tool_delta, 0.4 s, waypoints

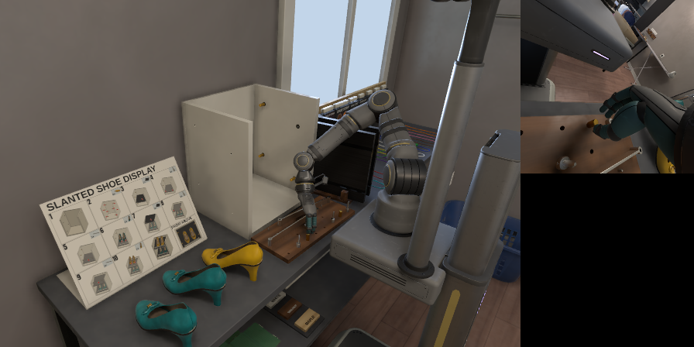R 173 708 1007, 0 100 0, 6 0 -100, 22, tips 13 22 104, 20 57 105, 5 57 105. Base. Camera 773, 1 45 89, 100 -2 0

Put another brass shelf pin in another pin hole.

R500500526500500500499t500500500i500501500m500501500 B500500500
